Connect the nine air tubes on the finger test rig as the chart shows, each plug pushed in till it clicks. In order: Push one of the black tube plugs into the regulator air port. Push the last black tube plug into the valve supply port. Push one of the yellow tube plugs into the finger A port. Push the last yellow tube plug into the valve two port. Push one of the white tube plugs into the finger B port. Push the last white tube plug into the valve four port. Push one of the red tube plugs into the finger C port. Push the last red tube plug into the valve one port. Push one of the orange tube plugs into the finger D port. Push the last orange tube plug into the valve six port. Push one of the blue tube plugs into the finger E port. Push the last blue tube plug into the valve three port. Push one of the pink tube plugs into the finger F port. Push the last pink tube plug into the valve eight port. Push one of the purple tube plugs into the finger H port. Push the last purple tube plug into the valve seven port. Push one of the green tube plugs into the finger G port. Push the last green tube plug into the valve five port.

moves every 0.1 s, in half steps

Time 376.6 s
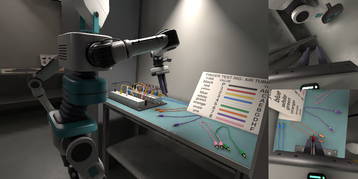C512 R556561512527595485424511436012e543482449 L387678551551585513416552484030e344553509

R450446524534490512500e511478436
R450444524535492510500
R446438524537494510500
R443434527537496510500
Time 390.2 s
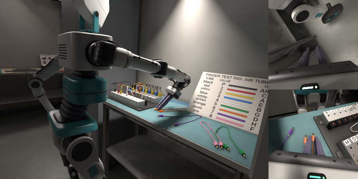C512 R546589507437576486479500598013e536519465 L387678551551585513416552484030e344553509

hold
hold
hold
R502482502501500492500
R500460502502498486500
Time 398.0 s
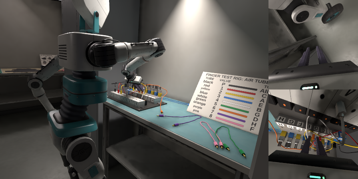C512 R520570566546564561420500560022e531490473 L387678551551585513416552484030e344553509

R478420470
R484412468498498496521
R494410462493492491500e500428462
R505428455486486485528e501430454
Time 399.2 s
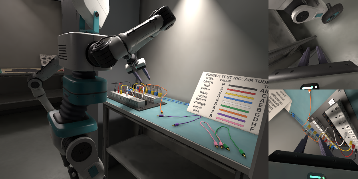C512 R525545530549567556413545522050e534460444 L387678551551585513416552484030e344553509

R526498425475484479500e494472444
R529498420474484481500e491472439
R531498416470486483500e489474435
R532498414466490486500
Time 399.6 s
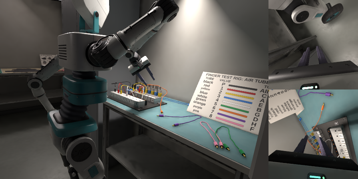C512 R532544513552570549420560501050e532454430 L387678551551585513416552484030e344553509

R532500412465494490500
R533502416464500498500e499504436
R531506422462504504500e508516447
R528508432463506508500e514522464
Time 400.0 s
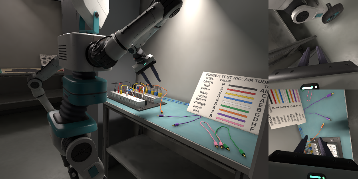C512 R538544496554578533422561484050e532454415 L387678551551585513416552484030e344553509

R524508443465506512500e512518483
R519512456468508516500e508508499
R516516464468508518500
R515518472468508520500
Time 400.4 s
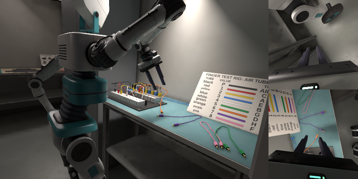C512 R543547484544589506415544473050e534457414 L387678551551585513416552484030e344553509

R514518478468508520500
R513520486470508520500e521526544
R511520493470506520500e524534550
R514522500470506520500
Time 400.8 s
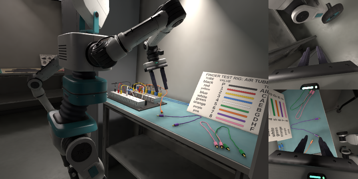C512 R546552480529594482408523469050e538462423 L387678551551585513416552484030e344553509

R515524510468506518500
R519528522465504514500
R520532534465502508500
R520538538466502502500
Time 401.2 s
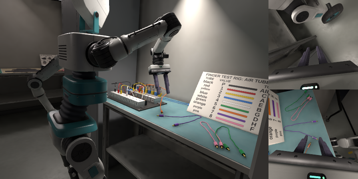C512 R550558485517588456405503469050e539469445 L387678551551585513416552484030e344553509

R521548540467502496500
R516560534473502493500
R508576521483502494500e482566571
R507566507493500495500e490546537
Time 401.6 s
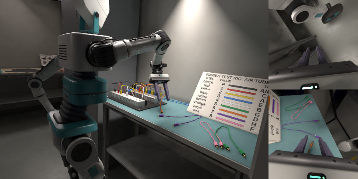C512 R552571492518577439404499471050e535485466 L387678551551585513416552484030e344553509

R504532502e497518512
hold
hold
hold
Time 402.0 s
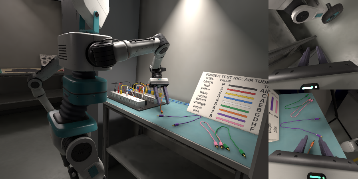C512 R553575492519576438404500471050e534487468 L387678551551585513416552484030e344553509

hold
R499526508500504500477
R498550514500510500500
R498552514500508500500
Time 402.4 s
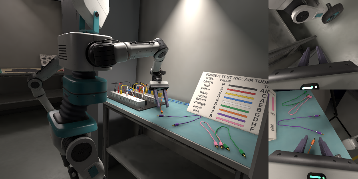C512 R552582494516576437403500475044e534492470 L387678551551585513416552484030e344553509

R499544512502506500500e501550508
R499538508e500538504
R500530504e497524508
R500516504
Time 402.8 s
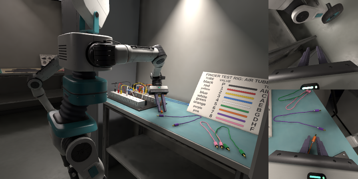C512 R552589495515576437403500477027e533501472 L387678551551585513416552484030e344553509

hold
R500504502502500500472
R500506502
hold
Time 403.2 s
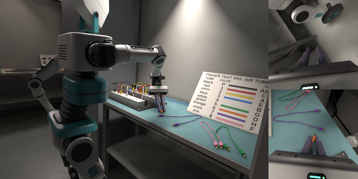C512 R552589495515577437403500477013e533501473 L387678551551585513416552484030e344553509

hold
hold
hold
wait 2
R501468506512498503500
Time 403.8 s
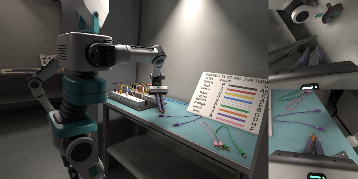C512 R552589496515577437403500477012e533501473 L387678551551585513416552484030e344553509

R500430514525498503500
R497410523533500504500
R493414531535500504500e519424437
R496418535534500502500e511432440
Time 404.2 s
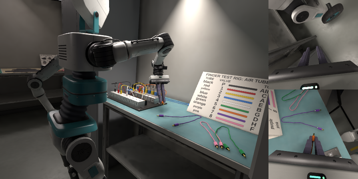C512 R551572500514589457403503476012e539484460 L387678551551585513416552484030e344553509

R494422537536500500500e509444441
R494422539536502500500e506452443
R496422539536504498500e502456445
R496420539536504494500e500460448
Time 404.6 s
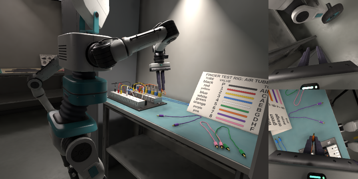C512 R550555509514598483403511479012e540473447 L387678551551585513416552484030e343553509

R496418539535504492500e497462452
R493420541535504490500e493464457
R489424544535504490500e490468463
R475434549535500490500
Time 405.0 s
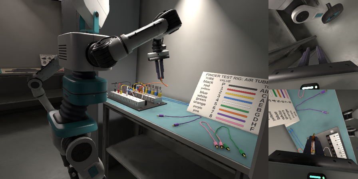C512 R549539517521598506403521486012e539465437 L387678551551585513416552484030e344553509

R460446553533494490500
R444458559533488492500
R433468562533486492500
R427474563531482492500e490486503
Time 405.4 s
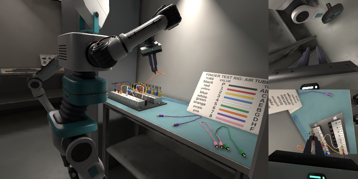C512 R537527531527590535406533487012e537461434 L387678551551585513416552484030e344553509

R421472565532480494500e489484509
R417470568530478495500e492490515
R413472568530478497500e491494523
R411472567526476499500e491496527
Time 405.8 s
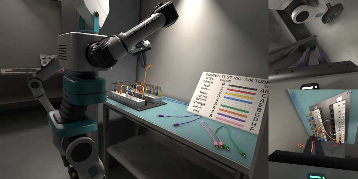C512 R519521545523578559410540481012e534458438 L387678551551585513416552484030e344553509

R411470567524474501500e492500533
R409472565521474506500e492504537
R409478563519476510500e493510541
R408496557512476515500e495520547
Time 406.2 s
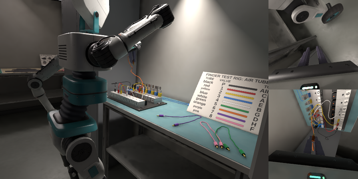C512 R498515560508568573413541471012e532459447 L387678551551585513416552484030e344553509

R408524545504476518500e500530550
R424558523496482519500e505538546
R441586499488490519500e510544537
R456600483484494522500e513548529
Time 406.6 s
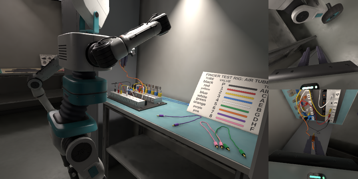C512 R481526565488570571413528459012e532467457 L387678551551585513416552484030e344553509

R469600473484498520500
R497586452488502517500
R522566431493506513500
R543542417497510510500
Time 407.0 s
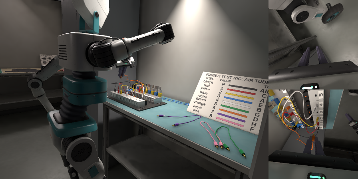C512 R480545555480573565410512458012e539476454 L387678551551585513416552484030e344553509

R554528413501514508500e541520405
R561522415505516509500e536526391
R561520417507518511500
R557526421508518513500
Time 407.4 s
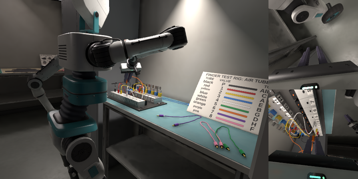C512 R493550536482569570405506470012e547484430 L387678551551585513416552484030e344553509

R552538430508518513500
R539556451505514509500
R526568477503508506500
R525560503
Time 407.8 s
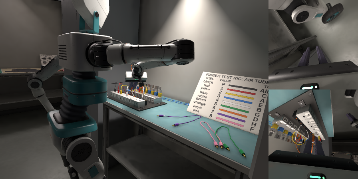C512 R501562525484564575402500480012e549499412 L387678551551585513416552484030e344553509

R526542517500502500500
R516522512
hold
hold
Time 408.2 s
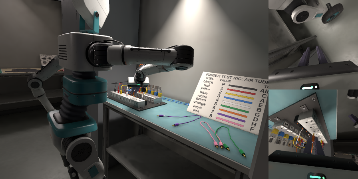C512 R505568527485564575402500481012e550502414 L387678551551585513416552484030e344553509

hold
R500500502
hold
hold
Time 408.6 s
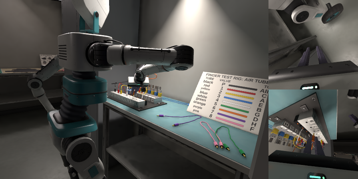C512 R505567528485564575402500481012e550502414 L387678551551585513416552484030e344553509

hold
hold
hold
hold
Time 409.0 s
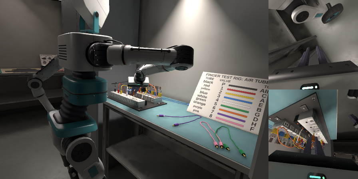C512 R505567528485564575402500481012e550502414 L387678551551585513416552484030e344553509

hold
hold
hold
hold
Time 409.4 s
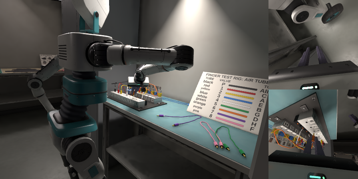C512 R505567528485564575402500481012e550502414 L387678551551585513416552484030e344553509

R500506500
R500512500
R500512500
R500512500
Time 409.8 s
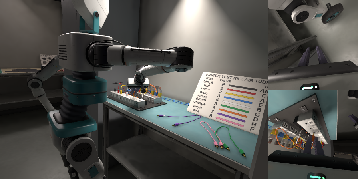C512 R505569528485564575402500481012e550504414 L387678551551585513416552484030e344553509

R498508502
R498506504
R498506504
R498504504
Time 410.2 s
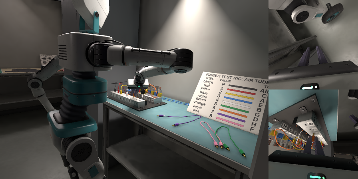C512 R504571528485564575402500481012e550506415 L387678551551585513416552484030e344553509

R500504502e500500504
R502506500e500498502
R500508500
R500508500
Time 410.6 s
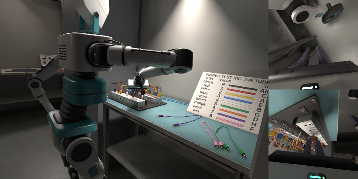C512 R505572528485564575402500481012e550506415 L387678551551585513416552484030e344553509

R500506500500500500500
R500506500
hold
hold
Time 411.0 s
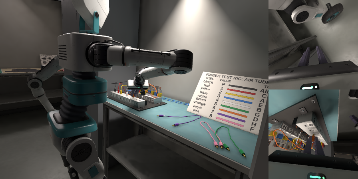C512 R505572528485564576402500480012e550506415 L387678551551585513416552484030e344553509

R500514500
R500522500
R500524500
R500528500
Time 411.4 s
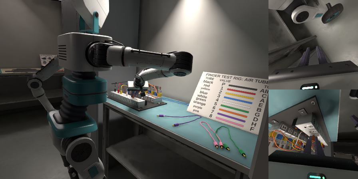C512 R505574528485563576402501480012e550508415 L387678550551585513416552484030e344553509

R500532500
R500530500
hold
hold
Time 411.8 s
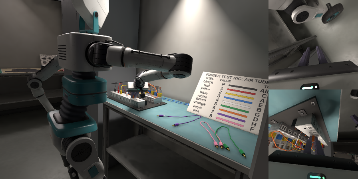C512 R504575529485561577402501480012e549510414 L387678550551585513416552484030e344553509

R502520498
R500510498
R500504498
R500498500
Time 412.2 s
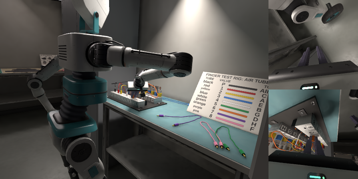C512 R504575529485563576402500480012e550509415 L387678551551585513416552484030e343553509

R500496498
hold
hold
R500496498500500500510
hold
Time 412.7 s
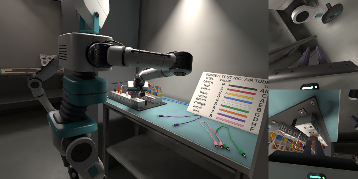C512 R504575529485564575402500481013e550508415 L387678551551585513416552484030e343553509

hold
hold
R503492492
R507474477
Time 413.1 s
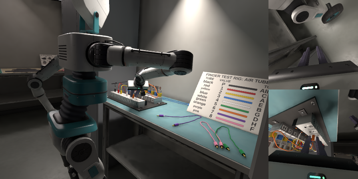C512 R505572527485564575402500481022e550507414 L387678551551585513416552484030e343553509

R508454467
R506440467e491442457
R505428471e486430463
R504420479
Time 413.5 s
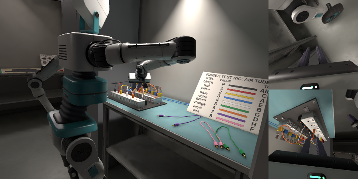C512 R507558520485564576402500481022e547495405 L387678551551585513416552484030e344553509

R502416486
R501412492
R500432496
R498470498
